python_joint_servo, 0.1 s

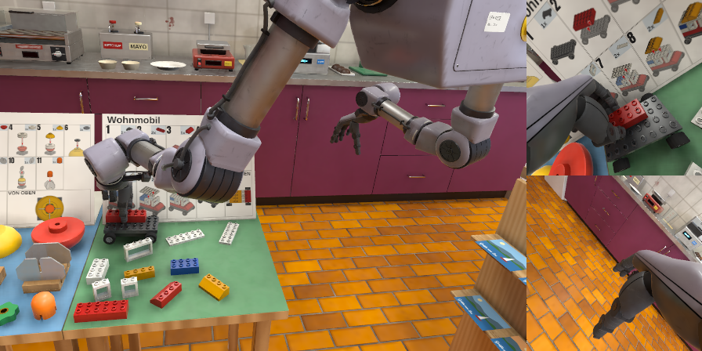R joints 1 9 101 8 -65 2, 490 -317 148, 0 0 -100, 100 0 0, 96, tips 15 -12 123, 26 105 124, 5 106 125, -16 106 122, -40 102 103. L joints 8 24 74 43 -51 -33, 499 417 59, 0 0 -100, -95 32 0, 25, tips 14 -21 124, 22 -61 125, 5 -62 125, -12 -41 57, -27 -39 53. Torso joints 563. Base. Camera -393 585 597, 76 -49 -43, -52 -85 7
right.servo_j([0.018, 0.149, 1.769, 0.133, -1.140, 0.032])
right.gripper.move(0.096)
right.move_thumb(0.015, -0.012, 0.123)
right.move_index(0.026, 0.105, 0.124)
right.move_middle(0.005, 0.106, 0.125)
right.move_ring(-0.016, 0.106, 0.122)
right.move_little(-0.040, 0.102, 0.103)
left.servo_j([0.139, 0.413, 1.295, 0.750, -0.886, -0.578])
left.gripper.move(0.025)
left.move_thumb(0.014, -0.021, 0.124)
left.move_index(0.022, -0.061, 0.125)
left.move_middle(0.005, -0.062, 0.125)
left.move_ring(-0.012, -0.041, 0.057)
left.move_little(-0.027, -0.039, 0.053)
torso.move(0.563)
base.move(0.000, 0.000, 0.000)

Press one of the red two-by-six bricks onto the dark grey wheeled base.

left.servo_j([0.143, 0.413, 1.304, 0.745, -0.895, -0.569])
left.gripper.move(0.010)
left.move_thumb(0.019, -0.060, 0.109)
left.move_index(0.020, -0.039, 0.116)
left.move_middle(0.005, -0.044, 0.116)
left.move_ring(-0.011, -0.041, 0.057)
left.move_little(-0.027, -0.039, 0.052)
